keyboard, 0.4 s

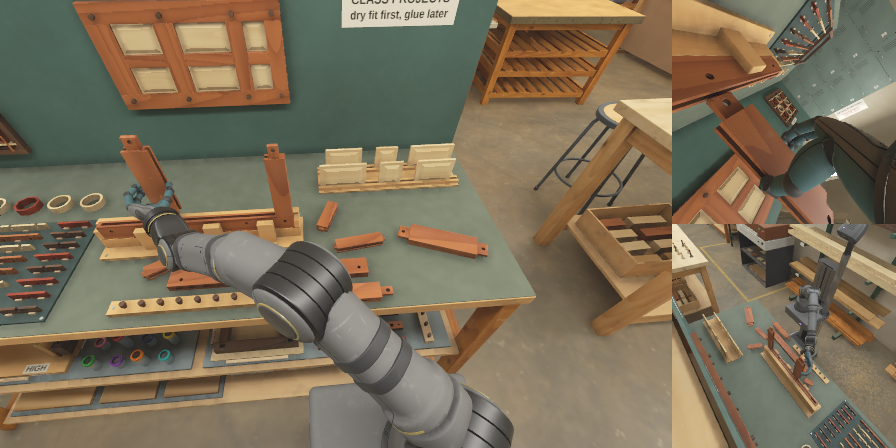R -394 445 506, -10 -4 99, -99 4 -10, 42, tips 14 11 104, 21 66 105, 5 65 105. Base. Head -5 48. Camera 1493, 0 74 67, 100 0 0

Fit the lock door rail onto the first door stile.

> f10 x15
